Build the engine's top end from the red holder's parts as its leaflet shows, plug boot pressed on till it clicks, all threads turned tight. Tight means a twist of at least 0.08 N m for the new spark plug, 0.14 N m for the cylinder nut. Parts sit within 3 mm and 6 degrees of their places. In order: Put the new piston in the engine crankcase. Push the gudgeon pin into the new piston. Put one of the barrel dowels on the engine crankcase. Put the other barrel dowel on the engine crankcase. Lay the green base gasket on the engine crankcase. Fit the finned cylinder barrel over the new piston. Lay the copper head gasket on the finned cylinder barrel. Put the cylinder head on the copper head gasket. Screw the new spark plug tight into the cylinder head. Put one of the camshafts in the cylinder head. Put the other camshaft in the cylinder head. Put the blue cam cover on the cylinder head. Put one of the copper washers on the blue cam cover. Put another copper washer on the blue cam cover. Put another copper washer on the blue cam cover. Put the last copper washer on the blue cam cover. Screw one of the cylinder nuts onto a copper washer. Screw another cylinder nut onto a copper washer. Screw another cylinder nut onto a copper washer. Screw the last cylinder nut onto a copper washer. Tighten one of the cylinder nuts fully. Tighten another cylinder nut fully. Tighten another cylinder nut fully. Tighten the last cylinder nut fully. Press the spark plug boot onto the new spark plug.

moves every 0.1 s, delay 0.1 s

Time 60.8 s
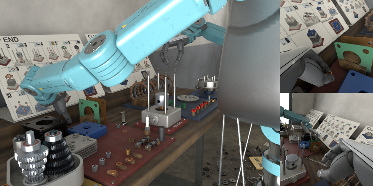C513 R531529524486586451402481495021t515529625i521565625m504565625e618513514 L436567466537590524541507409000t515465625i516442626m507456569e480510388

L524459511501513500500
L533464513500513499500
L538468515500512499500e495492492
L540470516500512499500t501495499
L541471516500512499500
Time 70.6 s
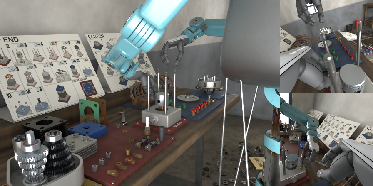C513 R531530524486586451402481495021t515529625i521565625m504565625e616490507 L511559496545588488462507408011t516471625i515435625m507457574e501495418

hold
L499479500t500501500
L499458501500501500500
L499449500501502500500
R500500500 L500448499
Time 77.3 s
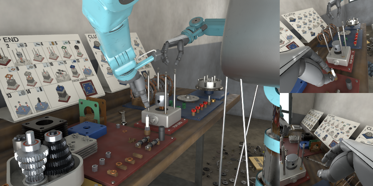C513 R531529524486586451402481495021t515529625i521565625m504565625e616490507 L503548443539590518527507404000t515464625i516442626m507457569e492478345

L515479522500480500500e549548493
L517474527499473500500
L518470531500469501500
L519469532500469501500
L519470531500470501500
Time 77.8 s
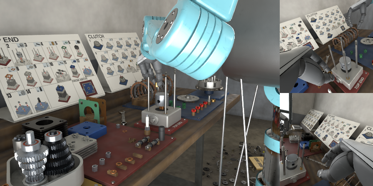C513 R531529524486586451402481495021t515529625i521565625m504565625e616490507 L512534458527590534568508427000t516464625i516442626m507457569e524507352

L519474529500470501500e558533557
L517483524500473500500e538520549
L513492519500478500500e518510536
L507499511500486501500e506504521
Le501501508
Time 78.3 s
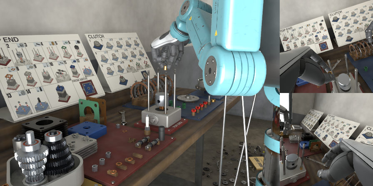C513 R531529524486586451402481495021t515529625i521565625m504565625e616490507 L519526470509590542593508463000t516464625i516442626m507457569e542517374

L500500501
L500500500
hold
L500502500
L500504500499500499500e492499498
L500505500e488498497
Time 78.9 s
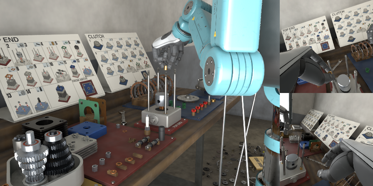C513 R531529524486586451402481495021t515529625i521565625m504565625e616490507 L519527470509590542593508464000t516464625i516442626m507457569e540517374

L499505500e489498497
L500505500e493499496
L500505500e497500497
L500505500e500500497
L500505500e500500497
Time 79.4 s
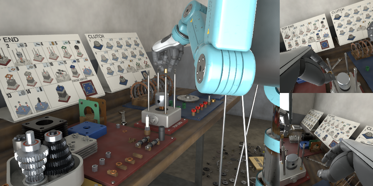C513 R531529524486586451402481495021t515529625i521565625m504565625e616490506 L519529470509590542593507463000t516464625i516442626m507457569e537516373

L500504500t499494498i500505499
hold
hold
hold
L499501500t501490497i501509497m500500499
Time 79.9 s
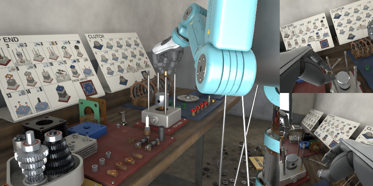C513 R531529524486586451402481495021t515529625i521565625m504565625e616490506 L519531470509590542593507464000t515464625i516442626m507457569e537516372

L500503500t501488496i502512496m500500497
L500505500t501487496
L500512500m500500497
L499519500m500500497
L499527500
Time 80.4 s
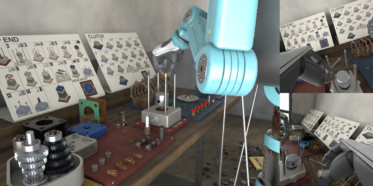C513 R531529524486586451402481495021t515529625i521565625m504565625e616490507 L519535470509591541593507463000t515464625i516443626m507456565e538516371

L500534500
L500538500m500499499e501499492
L500539500e500499494
L500538499e502499497
L500535500e504500499
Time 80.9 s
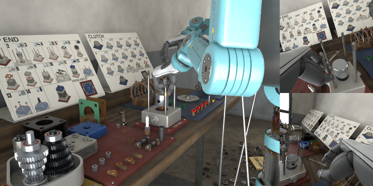C513 R531529524486586451402481495021t515529625i521565625m504565625e616490507 L519554470509591541593507463000t515464625i516443626m507455563e539515367

L500529500e503501501
L500521500
L500511500
hold
hold
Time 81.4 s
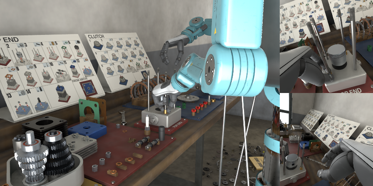C513 R531529524486586451402481495021t515529625i521565625m504565625e616490507 L519565470509590542593507464000t515464625i516443626m507455563e540516368

Lt501491497i501509497
Lt500497499i500503499
Lt500501500i500499500
Lt500501500i500499500
Lt500502500i500498500
Lt500502500i500498500
Lt500505500i499494500m500500502
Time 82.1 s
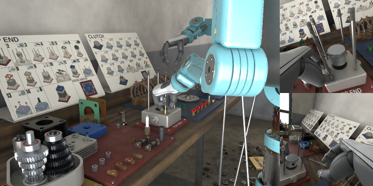C513 R531529524486586451402481495021t515529625i521565625m504565625e616490507 L519565470509590542593507464004t515466625i516440626m507455563e540516368

Lt500507499m500501505
Lm500501504
Lm499501507
Lt500501500i500500499
Lt500499500m499500505
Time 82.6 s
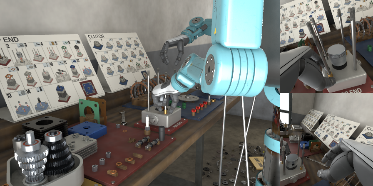C513 R531529524486586451402481495021t515529625i521565625m504565625e616490507 L519565470509590542593507464012t515473624i515435626m506457571e540516368

hold
Lm500500502
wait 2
L500498499m500499501
L499489495
L498481491
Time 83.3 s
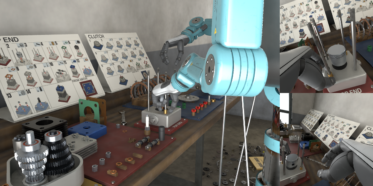C513 R531529524486586451402481495021t515529625i521565625m504565625e616490507 L519563469509590542593507464011t515472624i515435625m506457574e540515367

L498485493
hold
hold
hold
Lt500501501i500496501m500500501
Lt500516503i500479501m499496513
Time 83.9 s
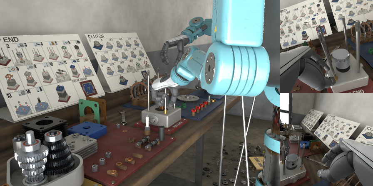C513 R531529524486586451402481495021t515529625i521565625m504565625e616490507 L519559468509590541593507464011t515472624i515435625m506456574e539515365

Lt499538499i500462496m498476533
Lt500553488i503446485m497436538
Lt500548481i503455481m499421521
Lt500531482i504472485m500440503
Lt500514489i504488492m501471494
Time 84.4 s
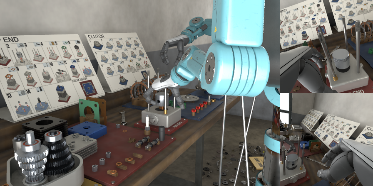C513 R531529524486586451402481495021t515529625i521565625m504565625e616490507 L519559468509590542593507464096t514527614i518377612m503389616e539515365

Lm500488494
Lt501502498m500494497
L495499502500503503500t501493506i501506505m500504504
L486498505498510508500t501488510i500512510m500511510
L477497507497517512500i500513510m500512510
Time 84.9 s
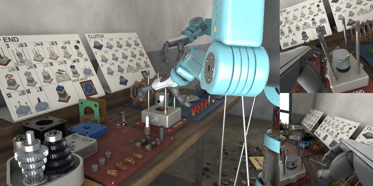C513 R531529524486586451402481495021t515529625i521565625m504565625e616490507 L517559468508591541591510460096t515533610i521373610m504373611e535514365

L471495509496521515500t500491506i500513509m500512509
L470495509496523517500t500494503i500513508m500513508e448486503
L471495509495524517500i500512507m500513506e449482503
L474495508495524517500t500496502i500512505m500513503e454480503
L476495507496524517500t500495503i500513503m500512501
